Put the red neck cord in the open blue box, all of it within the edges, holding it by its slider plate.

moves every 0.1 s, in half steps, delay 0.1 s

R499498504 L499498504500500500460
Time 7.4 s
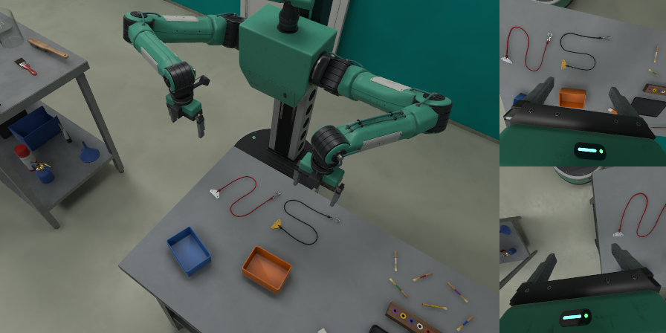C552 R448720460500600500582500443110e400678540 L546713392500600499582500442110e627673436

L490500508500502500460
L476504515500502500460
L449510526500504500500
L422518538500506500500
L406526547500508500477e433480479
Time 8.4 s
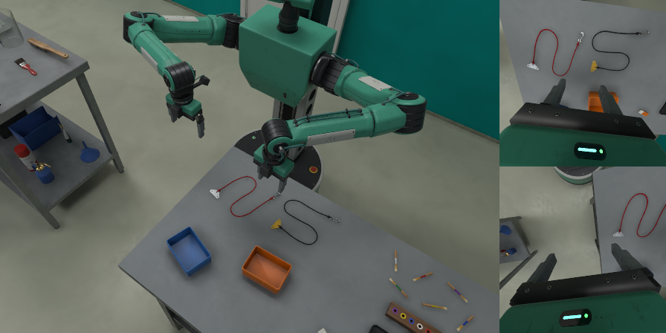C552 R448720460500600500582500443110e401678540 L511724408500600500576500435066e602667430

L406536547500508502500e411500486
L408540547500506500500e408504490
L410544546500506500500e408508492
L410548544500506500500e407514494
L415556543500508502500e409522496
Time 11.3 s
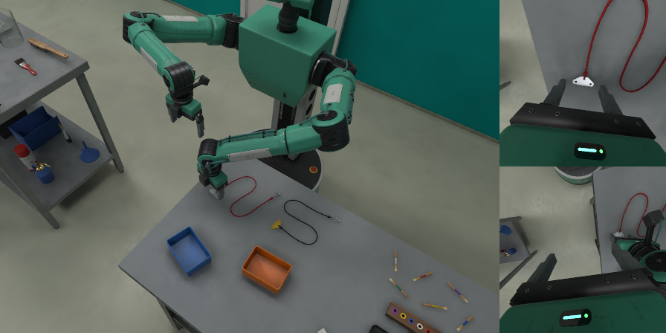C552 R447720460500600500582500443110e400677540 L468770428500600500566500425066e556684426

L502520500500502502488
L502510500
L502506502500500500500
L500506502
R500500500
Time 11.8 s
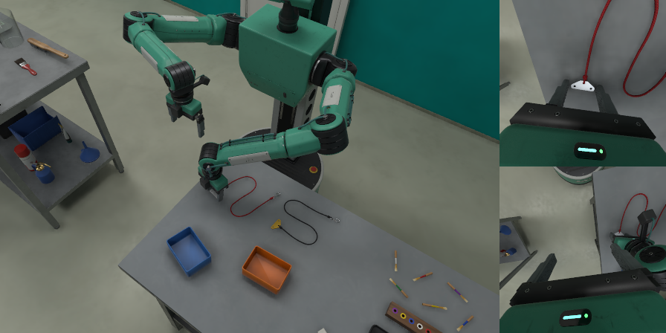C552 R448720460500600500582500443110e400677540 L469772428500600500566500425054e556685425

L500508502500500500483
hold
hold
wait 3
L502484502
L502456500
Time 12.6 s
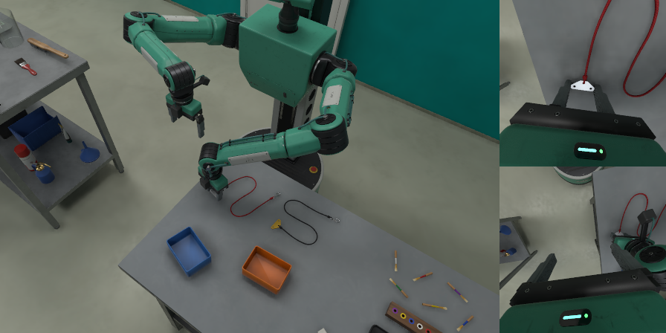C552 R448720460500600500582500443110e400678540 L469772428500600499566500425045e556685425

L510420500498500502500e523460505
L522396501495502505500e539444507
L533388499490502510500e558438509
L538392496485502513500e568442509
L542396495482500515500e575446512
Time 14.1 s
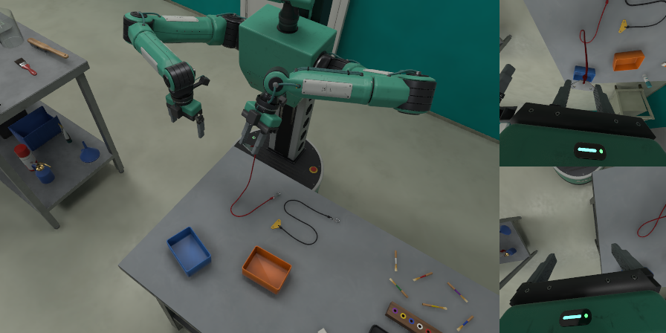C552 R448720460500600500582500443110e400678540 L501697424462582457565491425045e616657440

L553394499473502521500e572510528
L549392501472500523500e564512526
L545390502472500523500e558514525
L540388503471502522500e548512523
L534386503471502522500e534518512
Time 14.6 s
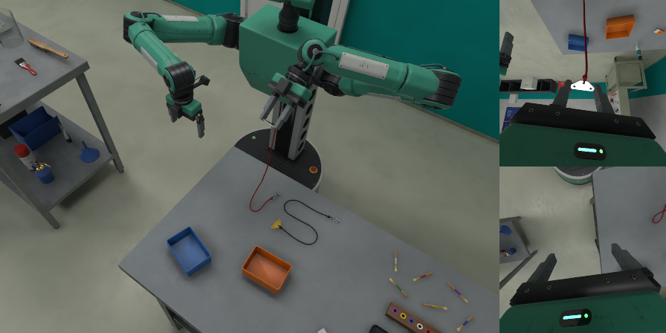C552 R448720460500600500582500443110e401678540 L514669424447560440567486427045e633660447

L521388505473500521500e516514501
L511396506475500519500
L503406507478500518500
L502416509480500516500
L502422509483500513500e490498492
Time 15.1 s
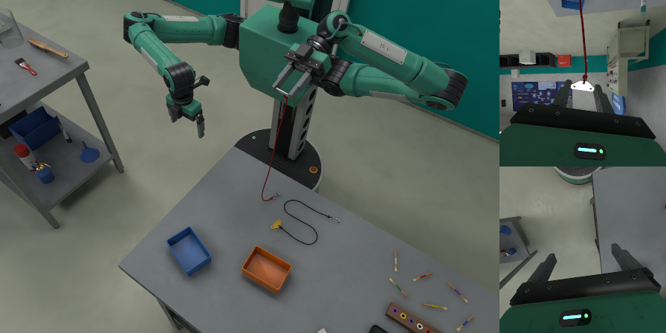C552 R448720460500600500582500443110e401678540 L519643425438536430569481430045e636661449

L499426504483500511500e486496491
L486428491485500511500e479486493
L473426484485500511500e472478496
L464426478485500511500e466474497
L462428475487500512500e464476496
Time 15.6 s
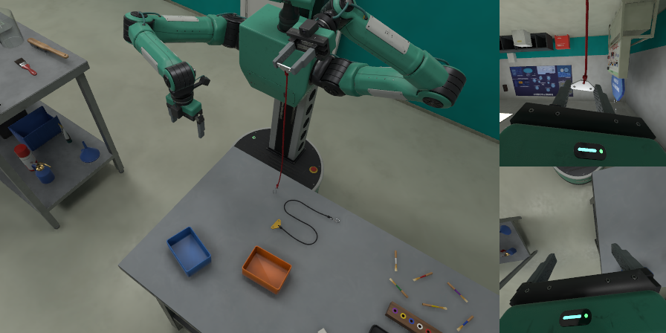C552 R448720460500600500582500443110e401678540 L516623423436520426571479433045e630656448

L464440476490500508500e464478494
L464452476492500507500e465480492
L458464468493500505500e459482491
L447474460495500503500e454484488
L437484451e444486486
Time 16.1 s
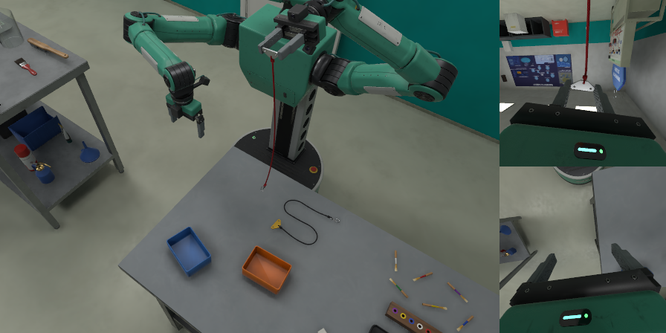C552 R448720460500600500582500443110e401678540 L505611414435510425572478434045e619651446

L430490448e438486484
L426496445498500502500e434490481
L427498443e430492483
L427498443e428494484
L427498443e425496486
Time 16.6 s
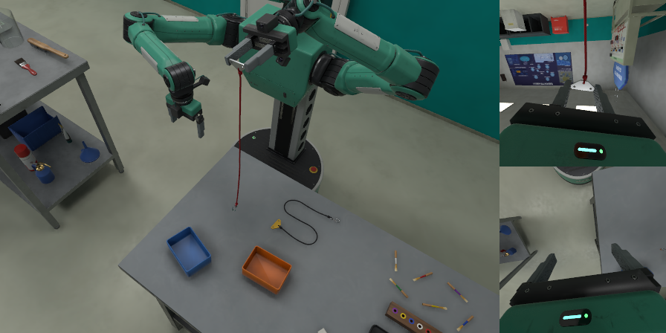C552 R448720460500600500582500443110e401678540 L486609399435509425572478434045e602647442

L427498443e423496487
L429498443e418500490
L429496443e416502492
L430498446e413504495
L442498457e425504498
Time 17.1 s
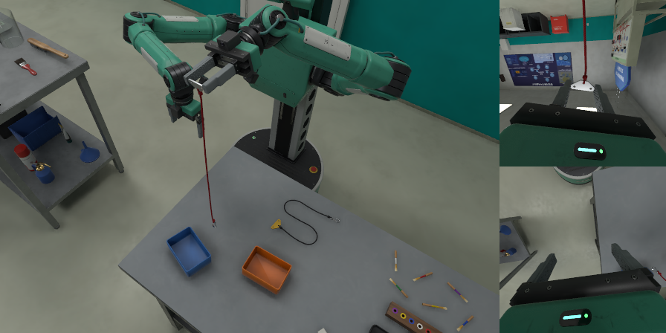C552 R448720460500600500582500443110e400677540 L467609383434510425572478434045e582647440

L456498468
L465496474
L467496474
L465498472
L465498474
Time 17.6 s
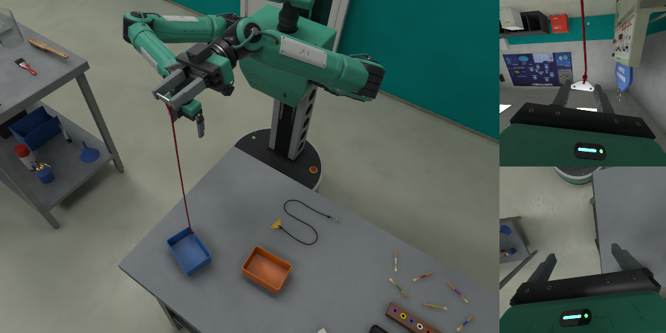C552 R448720460500600500582500443110e401677540 L455609374434509425572478434045e568648441

L472498479
L482496488
L493496494
hold
L502498502
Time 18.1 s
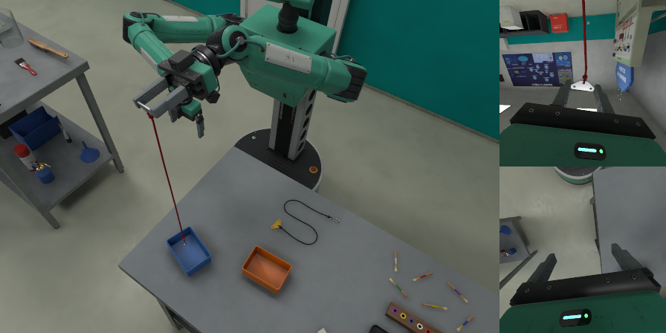C552 R448720460500600500582500443110e401678540 L450609369434509425572478434045e561650441

hold
hold
hold
L501498504
hold
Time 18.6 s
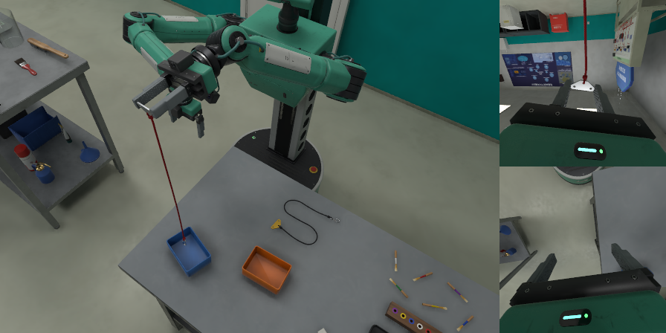C552 R448720460500600500582500443110e400678540 L450609369435509425572478434045e561650441

hold
hold
hold
hold
hold
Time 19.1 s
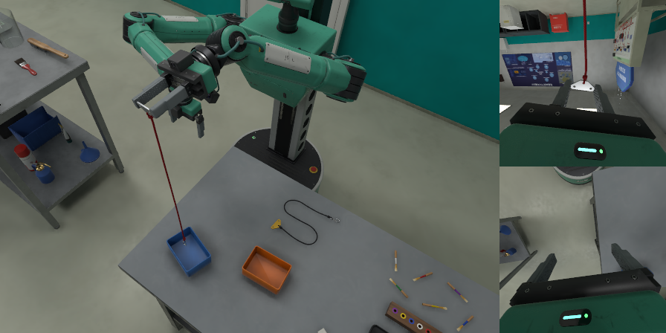C552 R448720460500600500582500443110e400678540 L449609369435509425572478434045e561650441

hold
hold
hold
L511508498
L517522496502500498500e519506490
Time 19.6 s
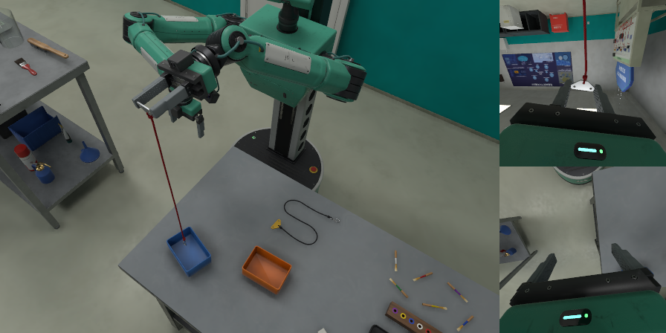C552 R448720460500600500582500443110e400678540 L449609369434509425572478434045e562650441

L516542512505500497500e531506488
L506556538505500497500
L478558563505500495500
L450554569505502495500
L434560541505502495500e454510504
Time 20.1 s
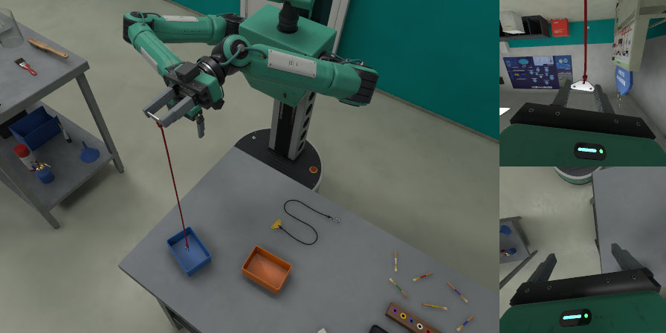C552 R448720460500600500582500443110e400677540 L449622376435514425572479433045e567651439

L441570499505500495500e447520499
L475570454505500495500
L514560425505500495500
L547552416505500497500
L562550422505500497500e536536469
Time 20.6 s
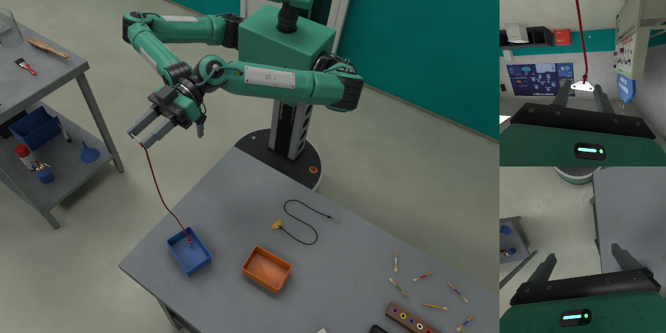C552 R447720460500600500582500443110e400678540 L442639368436520426571479432045e563658435

L572554442505500497500e554532471
L573562467505500497500e565530473
L551570511505500495500e560524480
L519570555508500493500e539516488
L482568580508500493500e505508495
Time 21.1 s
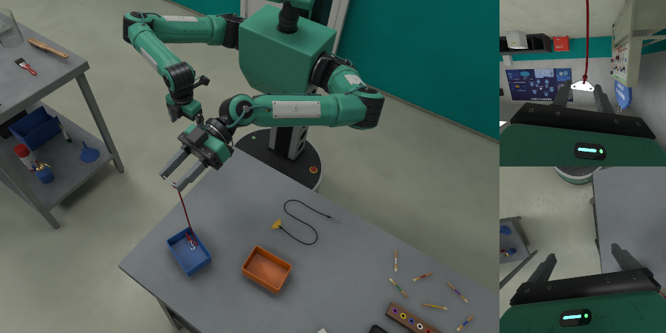C552 R448720460500600500582500443110e400677540 L457655361436525427570479431045e578664429

L456568580506500493500e478506499
L440572567506500493500e453508500
L436576549505500495500e443516498
L449578517507500495500e446526494
L464580486508500493500e455536492
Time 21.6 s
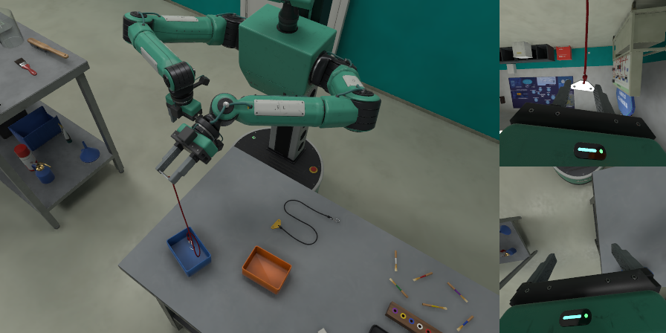C552 R447720460500600500582500443110e400677540 L444674377438532429569480430045e569667429

L491580455508500493500e476542487
L515582440505500495500e496544483
L538578439505500495500e518542482
L552578450507500495500e531544480
L547578482507500495500e533538483
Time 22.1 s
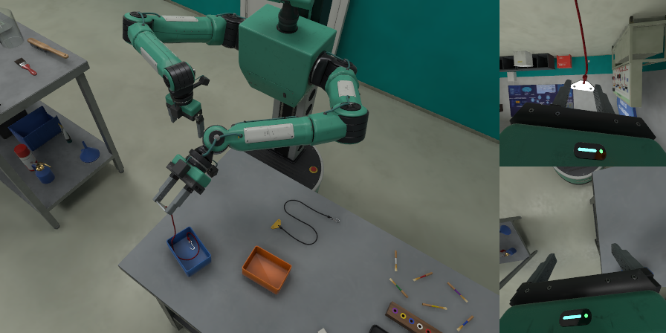C552 R447720460500600500582500443110e400677540 L446696363440540431568480429045e571677425

L533582516508500493500e525526489
L505582540510500490500
L483582548516500485500
L471586530518500482500
L472584508520500482500e440524503
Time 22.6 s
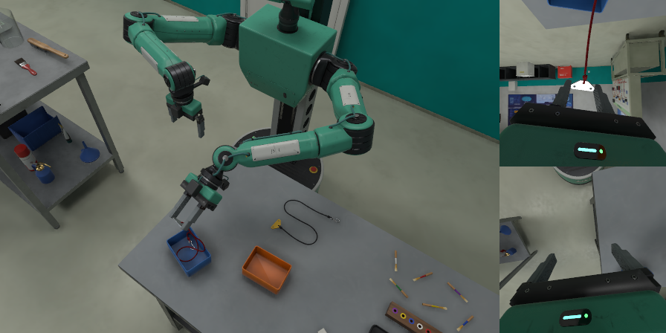C552 R448720460500600500582500443110e400677540 L449718369444552436566482427045e569683423

L484584488522500482500e444530502
L496580481522500482500e452534502
L509580486521500480500
L515580497521500480500
L515582505523500480500
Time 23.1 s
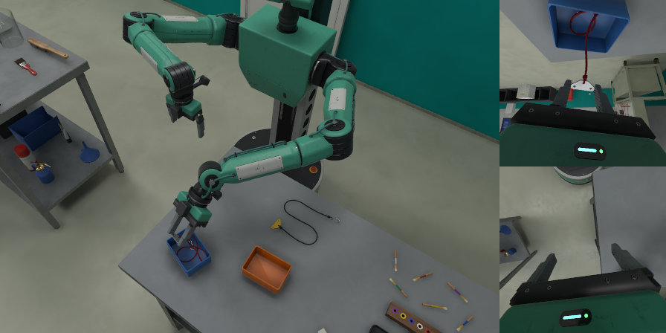C552 R448720460500600500582500443110e400677540 L447740365455572448563485424045e559691423

L514582509525500479500
L510580508526500477500e448540511
L509574506526500477500
L505562505523500478500
L505552505518500483500
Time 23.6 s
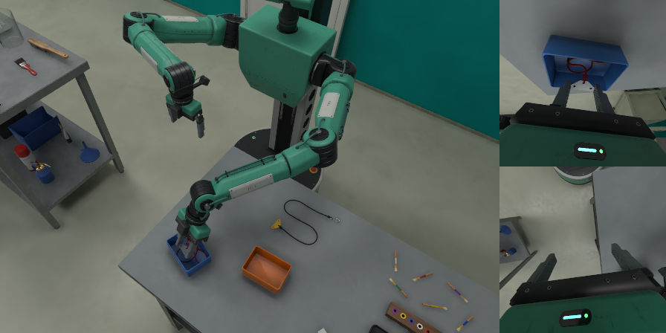C552 R447720460500600500582500443110e401678540 L449761366471590467561491421045e548702426

L505536505510500490500
L505522503506500493500
L503508503
hold
hold
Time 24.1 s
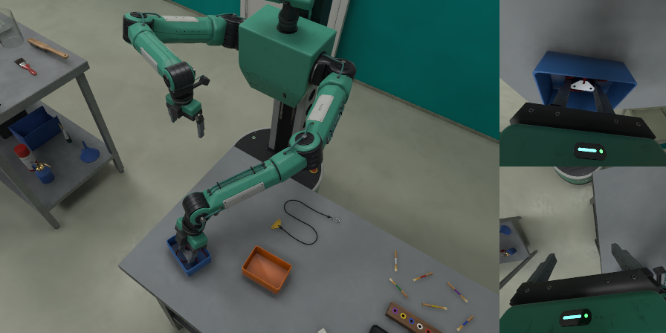C552 R448720460500600500582500443110e401678540 L450769367477594474560493420045e543706427

hold
hold
hold
hold
hold
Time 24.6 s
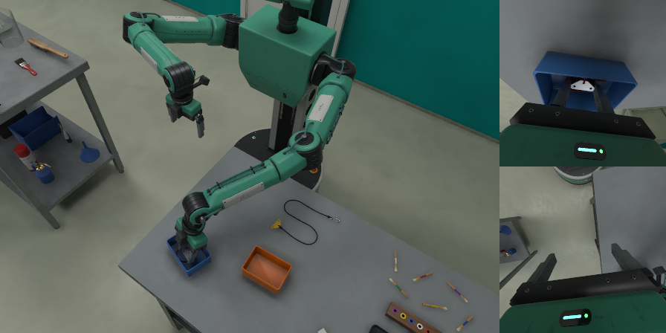C552 R447720460500600500582500443110e400678540 L450769367478594474560493420045e543706427

hold
hold
L502498502500500500515
hold
hold
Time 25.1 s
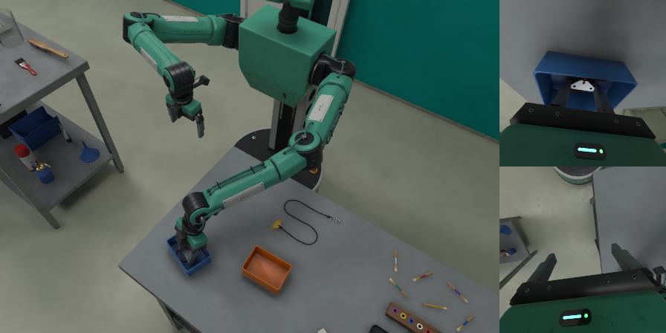C552 R448720460500600500582500443110e401678540 L450769367478594474560493420060e543706427

hold
L502490502
L503476505
L507450508
L512424511e513458499
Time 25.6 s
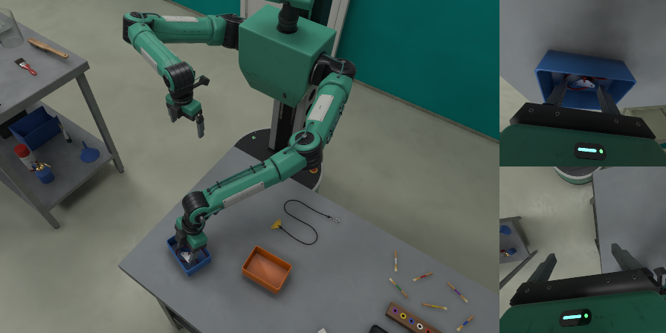C552 R447720460500600500582500443110e401678540 L450766367478594474560493420060e544703427

L517408516
L523404524
L532412532
L545420539
L547434539e557460492
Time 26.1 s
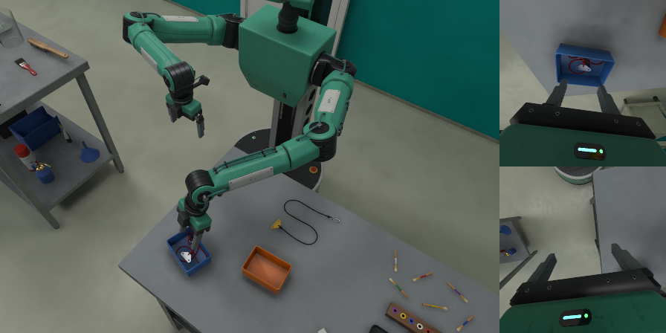C552 R447720460500600500582500443110e400678540 L456743373477594474560492420060e556689425

L540452533e542470495
L525474524e523482499
L512490513
hold
hold
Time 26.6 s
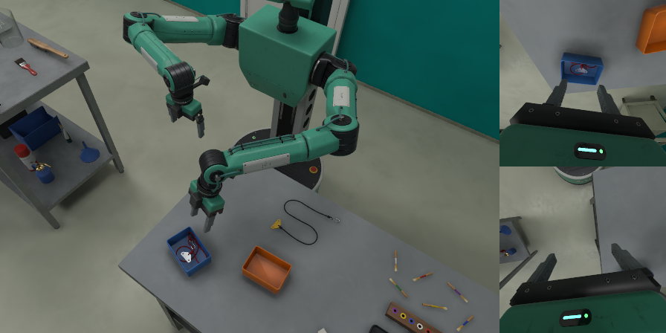C552 R448720460500600500582500443110e400678540 L463735379477594474560492420060e563684424

hold
hold
hold
hold
hold
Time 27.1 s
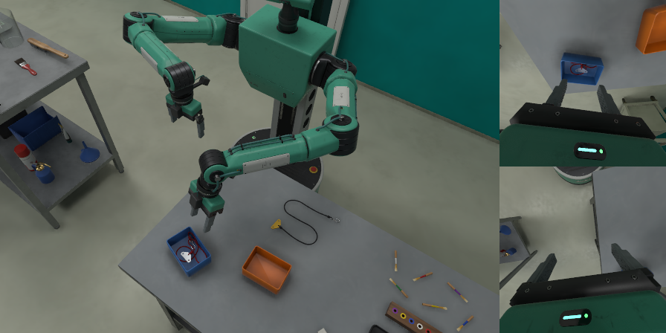C552 R448720460500600500582500443110e401678540 L463735379477594474560493420060e563684424

hold
hold
hold
hold
hold
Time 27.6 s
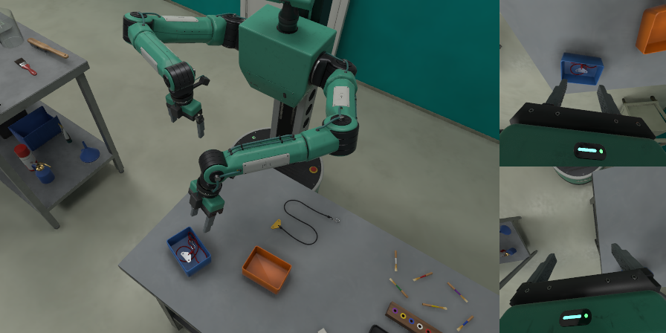C552 R448720460500600500582500443110e401678540 L463735379477594474560493420060e563684424

done
